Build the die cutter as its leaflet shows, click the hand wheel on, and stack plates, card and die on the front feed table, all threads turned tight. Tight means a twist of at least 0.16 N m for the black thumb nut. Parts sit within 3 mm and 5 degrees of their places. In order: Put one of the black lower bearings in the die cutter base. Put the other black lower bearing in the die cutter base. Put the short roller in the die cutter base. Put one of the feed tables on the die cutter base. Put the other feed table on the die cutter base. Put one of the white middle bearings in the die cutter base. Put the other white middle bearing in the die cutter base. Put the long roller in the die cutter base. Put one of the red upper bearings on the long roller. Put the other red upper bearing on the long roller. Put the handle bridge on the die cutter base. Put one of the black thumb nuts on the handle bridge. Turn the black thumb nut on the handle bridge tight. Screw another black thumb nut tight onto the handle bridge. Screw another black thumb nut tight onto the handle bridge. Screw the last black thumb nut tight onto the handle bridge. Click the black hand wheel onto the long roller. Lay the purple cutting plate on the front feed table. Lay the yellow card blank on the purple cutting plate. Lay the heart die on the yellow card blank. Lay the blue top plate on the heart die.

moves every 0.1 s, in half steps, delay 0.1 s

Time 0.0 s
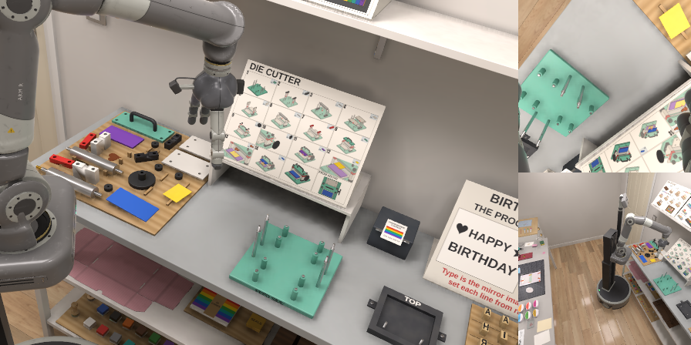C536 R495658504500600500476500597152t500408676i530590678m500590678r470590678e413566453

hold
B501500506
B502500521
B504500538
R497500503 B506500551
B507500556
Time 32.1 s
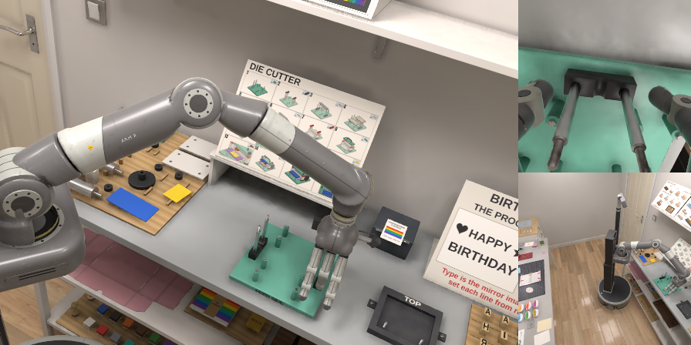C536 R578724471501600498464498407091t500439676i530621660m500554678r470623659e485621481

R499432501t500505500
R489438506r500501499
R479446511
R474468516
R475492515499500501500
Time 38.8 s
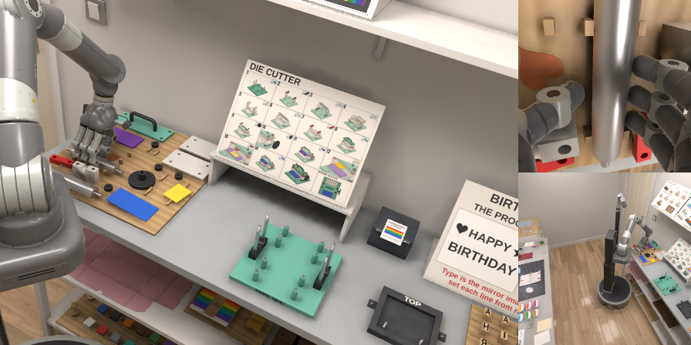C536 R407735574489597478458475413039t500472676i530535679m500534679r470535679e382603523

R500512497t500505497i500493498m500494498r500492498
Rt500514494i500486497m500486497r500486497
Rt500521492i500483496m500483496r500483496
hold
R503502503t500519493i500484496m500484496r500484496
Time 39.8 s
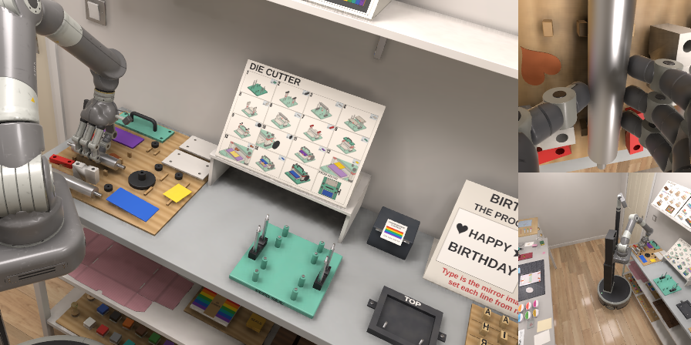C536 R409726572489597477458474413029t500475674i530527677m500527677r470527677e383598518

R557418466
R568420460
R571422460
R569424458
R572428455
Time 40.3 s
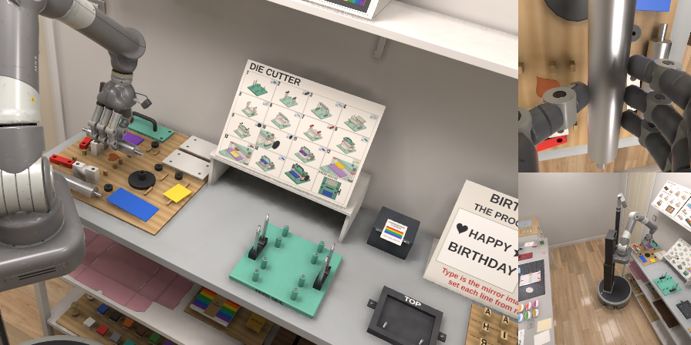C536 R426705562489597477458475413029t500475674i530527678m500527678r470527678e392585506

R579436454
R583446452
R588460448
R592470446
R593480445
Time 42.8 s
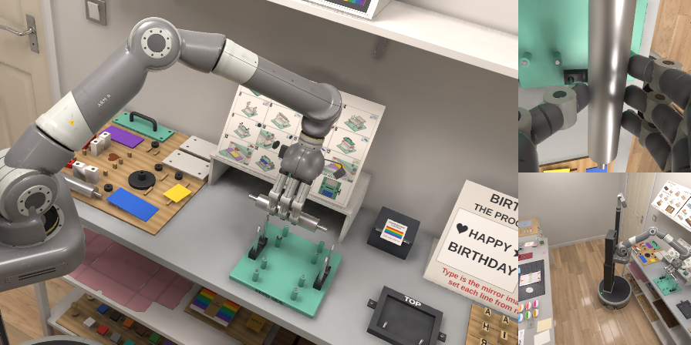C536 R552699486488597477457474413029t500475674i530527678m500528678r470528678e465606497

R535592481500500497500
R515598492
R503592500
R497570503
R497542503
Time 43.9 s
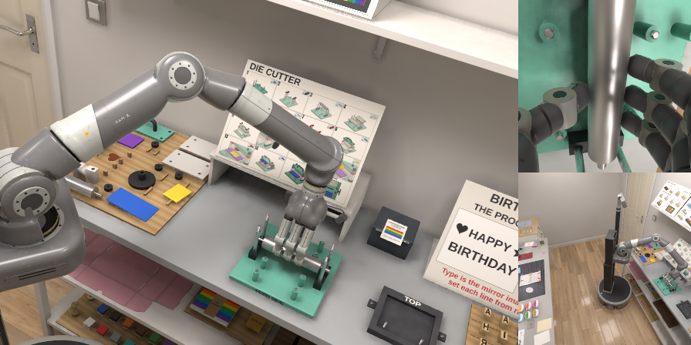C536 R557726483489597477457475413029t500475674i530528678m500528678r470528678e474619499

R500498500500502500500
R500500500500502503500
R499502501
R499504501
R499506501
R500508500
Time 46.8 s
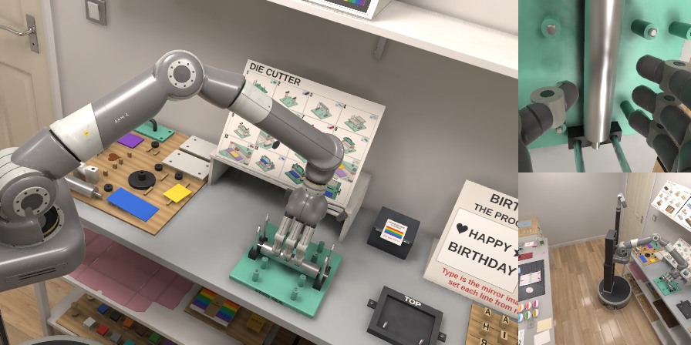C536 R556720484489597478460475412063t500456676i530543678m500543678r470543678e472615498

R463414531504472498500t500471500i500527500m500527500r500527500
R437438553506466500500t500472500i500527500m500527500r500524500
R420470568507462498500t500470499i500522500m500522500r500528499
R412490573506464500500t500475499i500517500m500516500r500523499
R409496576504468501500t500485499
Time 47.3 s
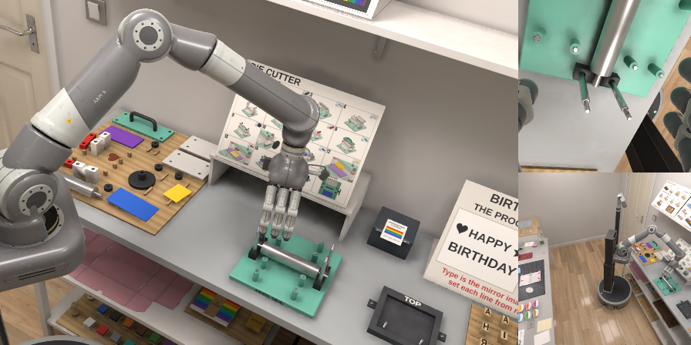C536 R539706499498598482490482402143t500415676i530581679m500581679r470585678e452595499

R412500576504470501500i500508500m500508500
R410500575507470501500t500497500i500506499m500507499
R410500575507470501500
R410498575506472503500i500502500
R412500576506472503500m500501500
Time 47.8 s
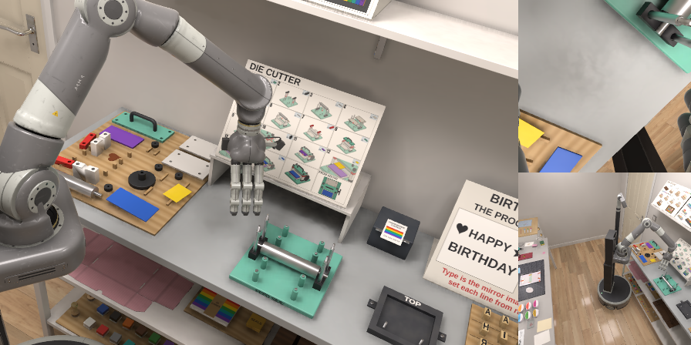C536 R514706520502599488519487403152t500407676i530590678m500590678r470591678e434585499

R412500576506470503500
R412500573506470503500
R412500573506470503500
R413500575504472504500
R413500575504472504500
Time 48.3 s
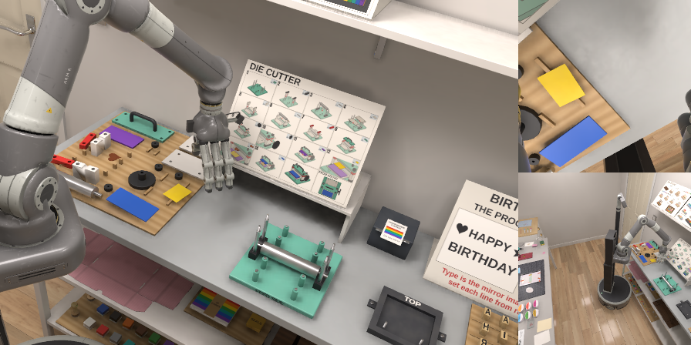C536 R489706542503600493547493412152t500407676i530591678m500591678r470591678e423581497

R412498576507470504500
R412500576507470504500
R419506577504470504500
R426516584506468505500
R445530591506464505500
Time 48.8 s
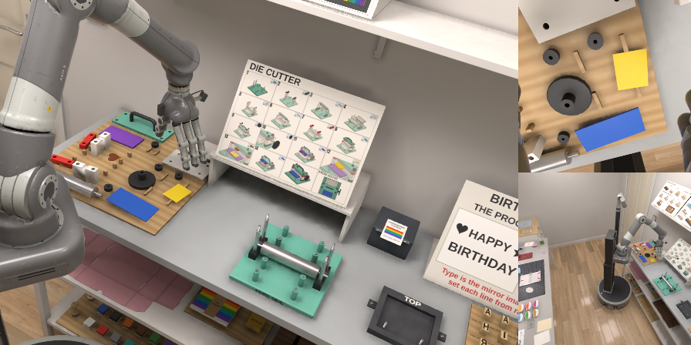C536 R465708567500600499573499432152t500407676i530591678m500591678r470591678e417582501

R467544593504464507500
R494558591504466507500
R514562579506470505500
R520548555506480505500
R517530532504488504500
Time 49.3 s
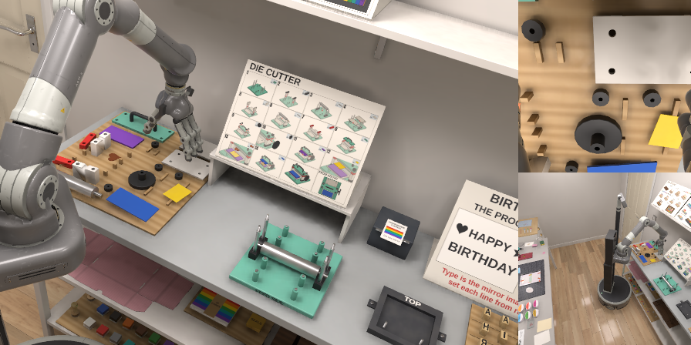C536 R464722587495600501588504453152t500407676i530591678m500591678r470591678e424596517

R509514514
R506504503
hold
hold
hold
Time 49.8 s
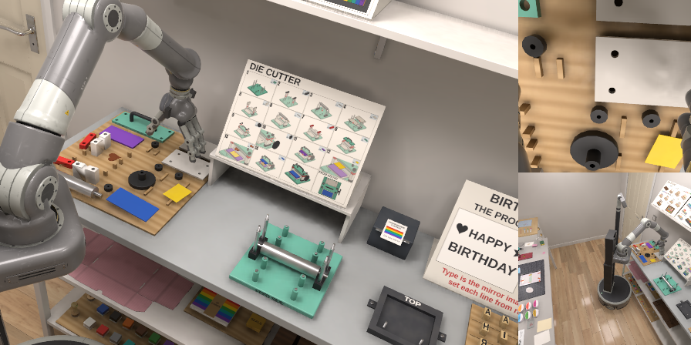C536 R465723589495600502589506455152t500407676i530591678m500591678r470591678e426598518

hold
R499516499
R499534499501498499500
R497542500
R497538500
R500528500
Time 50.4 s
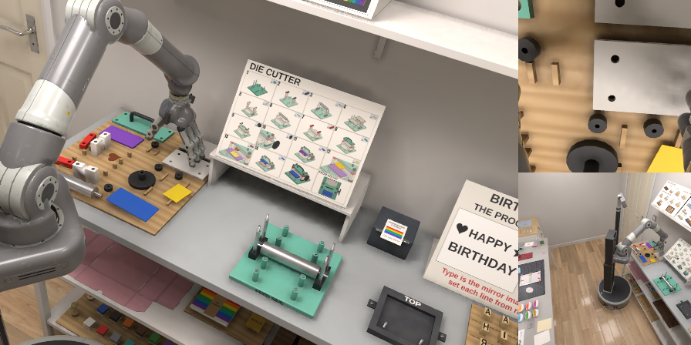C536 R465732589495600502590505456152t500407676i530591678m500591678r470591678e427602521

R500518500
hold
hold
hold
hold
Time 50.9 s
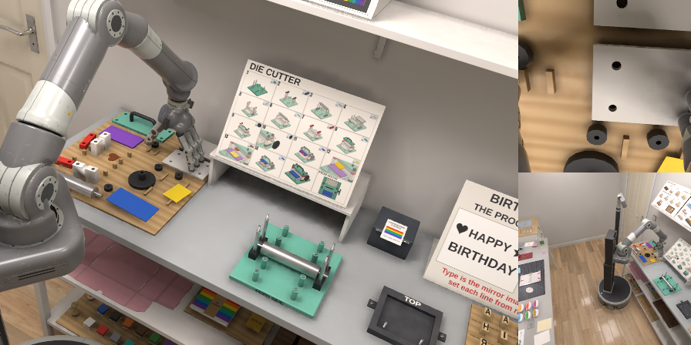C536 R465733589496600502590504456152t500407676i530591678m500591678r470591678e427603522

R501506499
R500506500i500499500
R496506502m500499500r500499501
R489506503
R485504505m500498501
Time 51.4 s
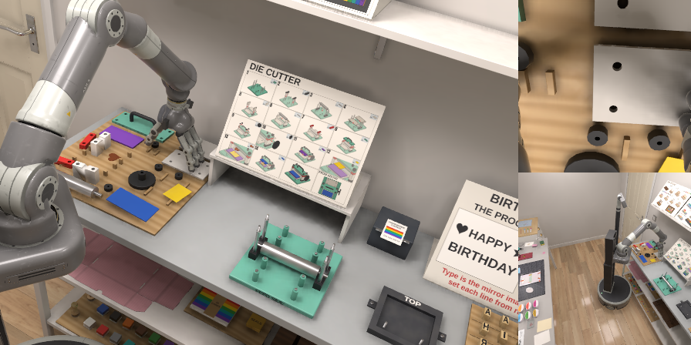C536 R464734589497600502590504456152t500407676i530592677m500592677r470593677e426603522

R482504508i500497501
R482504508r500496502
R485502508i500497501m500496502r500495502
R490494505i500497501
R494486500i500497501r500495502
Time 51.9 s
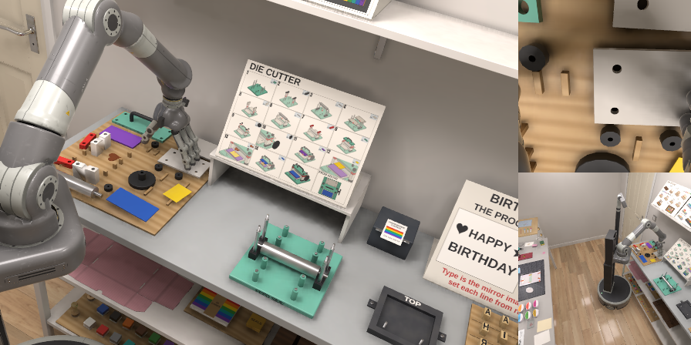C536 R460733591497600502590504456152t500407676i530590678m500590678r470591678e424603522

R499480499i500499501
R501480499i500501500m500501499r500501499
R501488501
R500496500
hold
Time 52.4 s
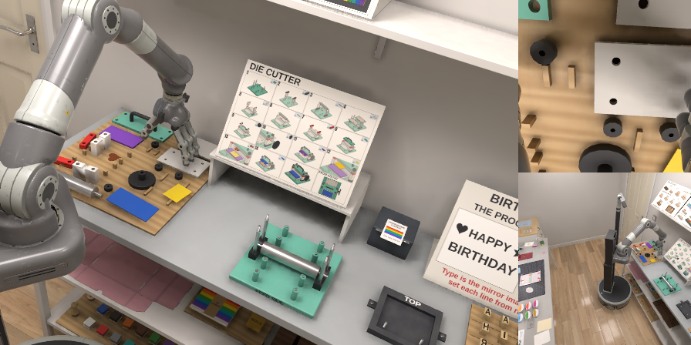C536 R460730591495600503590505456152t500407676i530590678m500590678r470590678e424601521

Rr500501500
R503500500
R514502494499500499500
R526504484498498496500
R542506473497498494500
R553510470497500494500
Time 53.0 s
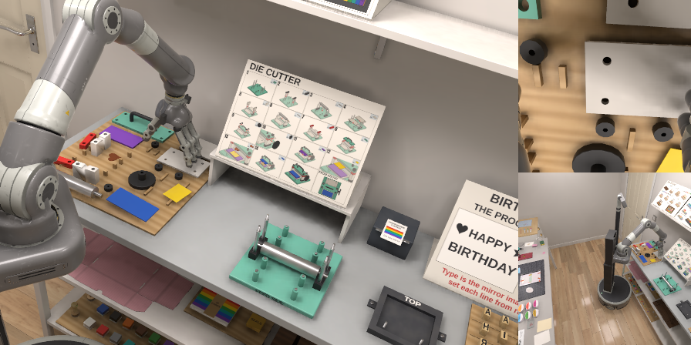C536 R466730588498600501590502457152t500407676i530590678m500590678r470591678e426601520

R551520472497500494500
R540526475497498494500
R521526487
R507524496t500504500i500496500m500496500r500496500
R500516500t500505500m500495500r500495500
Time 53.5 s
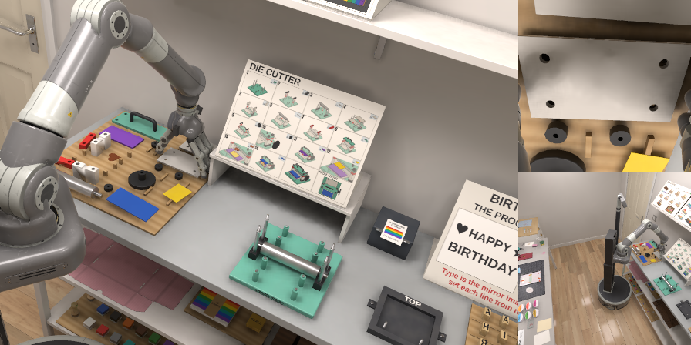C536 R475736583501600499591499458152t500407676i530590678m500590678r470591678e430604522

Ri500496500m500495500
Rt500507501i500496500m500496500r500496500
Rt500508502
Rt500507503i500499500r500499500
Rt500515506i500497502m500495502r500496502
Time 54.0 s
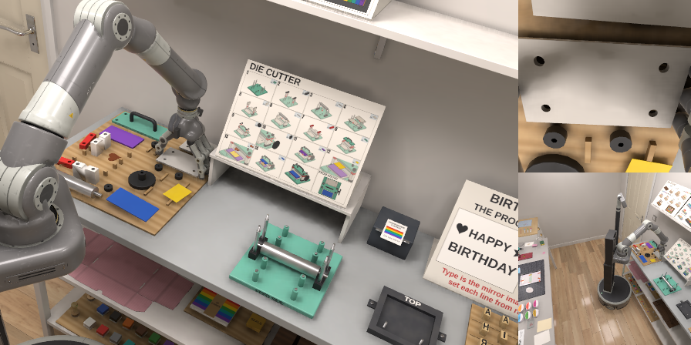C536 R474737583499600500591501458152t500407674i530584678m500584678r470584678e431604521

R501504499t500523508i500492503m500491503r500492503
R497492500
R493474502t500523507i500491502m500490503r500491502
R490442505m500489503
R492416503t500514502i500494501m500493501r500494501
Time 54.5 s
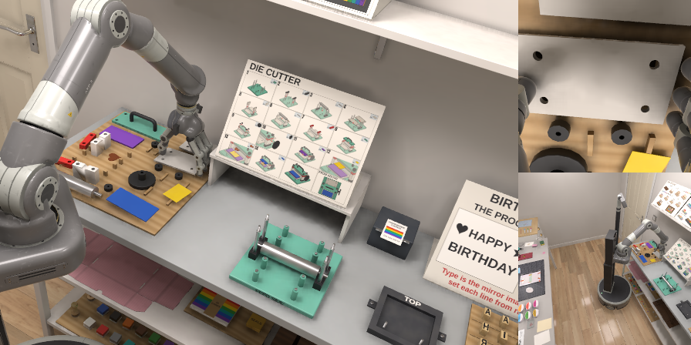C536 R473730583501600500591499458124t500427681i530576681m500575681r470576681e428600519

R497398500t500507500i500497500r500497500
R499396499t500486495i500507497m500508497r500507497
R500434500t500482494i500509497m500511497r500509497
R500480500
hold
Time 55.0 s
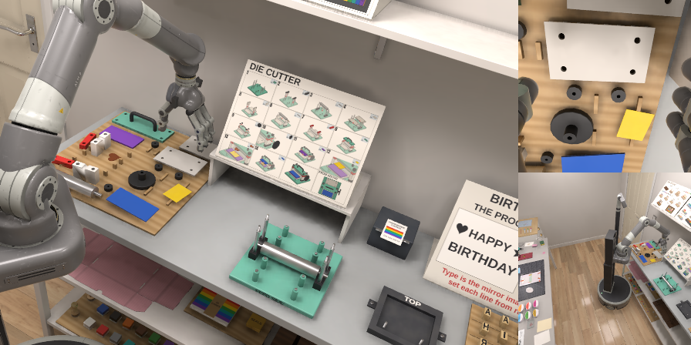C536 R473711583501600500591498458141t500417677i530582678m500582678r470582678e424592512

hold
hold
R492508503t500496500i500504500m500504500r500504500
R482520510501500501500t500494501i500507500m500507500r500507500
R468534519502502504500t500494500
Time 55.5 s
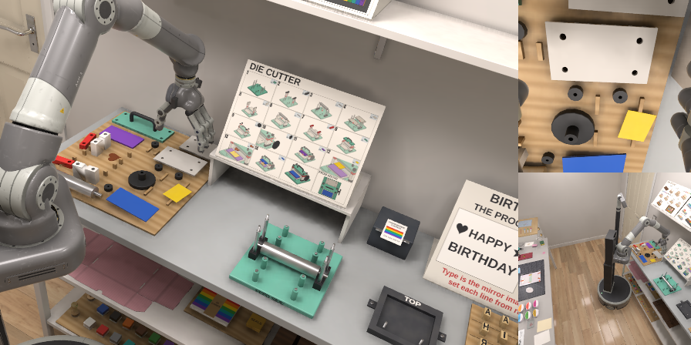C536 R471713584501600500591499458151t500412676i530586678m500586678r470586678e424593514

R458546524503502506500t500496500
R456552527504502507500m500501500
R458552524504502507500
R471552516
R483548509501500501500
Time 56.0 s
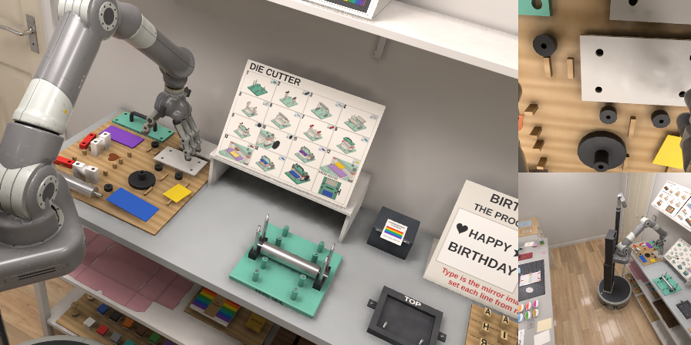C536 R460727591496600502590505456152t500408676i530589678m500590678r470589678e423600520

R494536503
R500524500
R501516499
R499514499
hold
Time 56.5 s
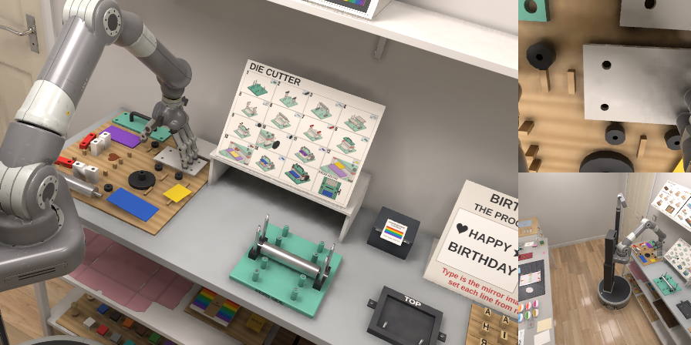C536 R460733592496600502590505456152t500408676i530589678m500590678r470590678e424603523

R500506497
R504506493
R507504490m500499500
R511504486
R511504483
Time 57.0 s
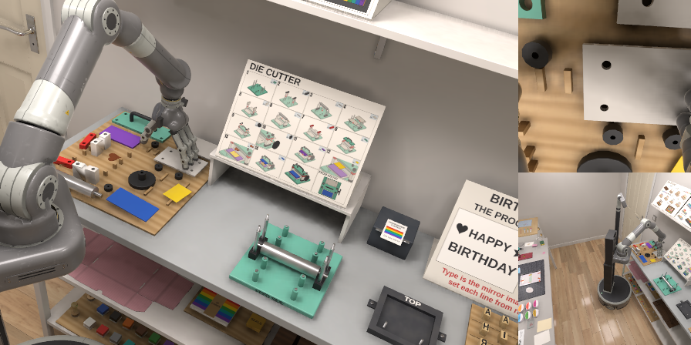C536 R461734590497600502590504456152t500408676i530589678m500589678r470589678e424602522

R509504484
R507504487r500501500
R505504491
Ri500501500
R501496496m500500501
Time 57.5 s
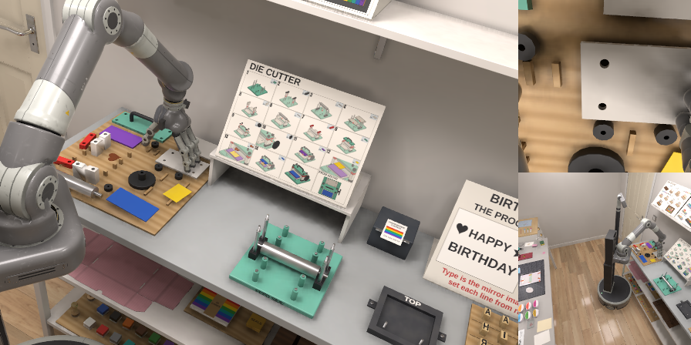C536 R462733588497600502590504457152t500408676i530589678m500589678r470589679e425601521

R501486496r500502499
R501478499
R500476500r500500499
R500486500m500500499
Rr500499500
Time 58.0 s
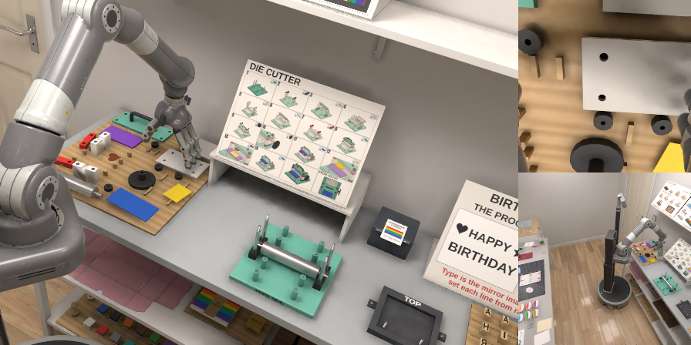C536 R462729587496600503590505456152t500408676i530590678m500589679r470590678e425599519

hold
R500498500m500501500
hold
hold
R511502491499500499500t500499500r500501500
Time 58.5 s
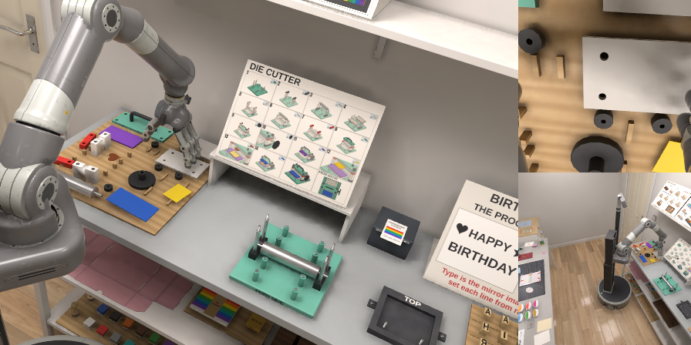C536 R462729587495600502590505456152t500408676i530590678m500590678r470589678e425599519

R522506480497500497500
R533508471498500496500m500501500
R537510466498500493500
R534514469497500494500
R526518478497500494500
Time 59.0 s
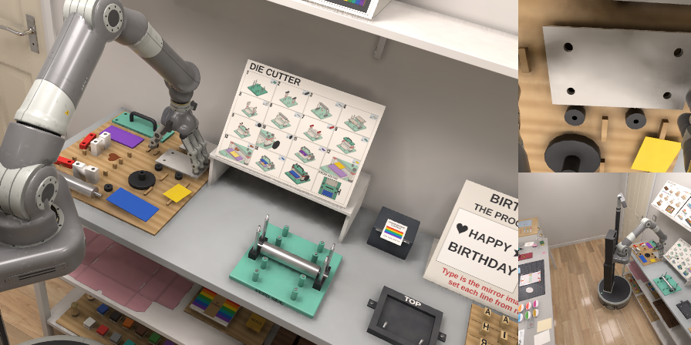C536 R471731580500600500590500456152t500407676i530590678m500591678r470590678e427599518

R515524487
R504526496
R500524500
R500516500
R500506500
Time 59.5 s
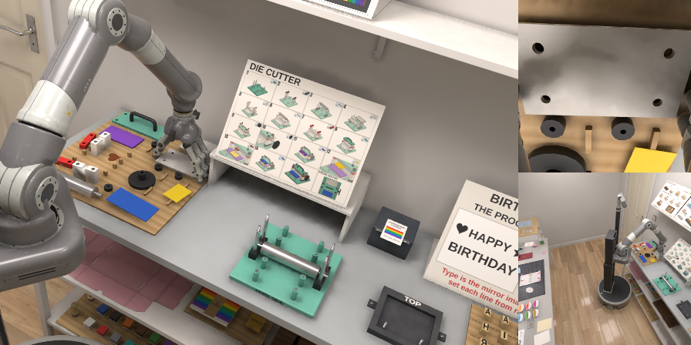C536 R472738578501600499590499456152t500407676i530590678m500591678r470590678e428601520

hold
Rt500501500
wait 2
Rt500506500i500495500m500494500r500494500
R500502500
Rt500506500r500495500
